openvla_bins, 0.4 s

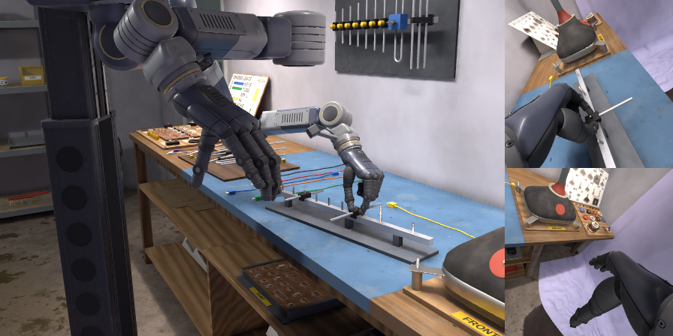R -25 21 686, 3 97 25, 91 8 -41, 96, tips 15 -12 123, 21 106 124, 4 106 125, -13 107 122, -28 104 102. L 245 93 1175, -9 99 10, -60 -13 79, 7, tips 16 -31 124, 16 -62 126, 7 -44 66, -10 -42 60, -22 -41 54. Base. Camera 452, -4 -97 -24

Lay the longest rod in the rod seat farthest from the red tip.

128 128 128 128 128 128 255 128 128 128 128 128 128 128 128 128 128 128 128 128 128 128 128 128 128 128 128 128 34 128 131 128 128 125 127 128 128 128 128 128 128 128 128 128 128 128 128
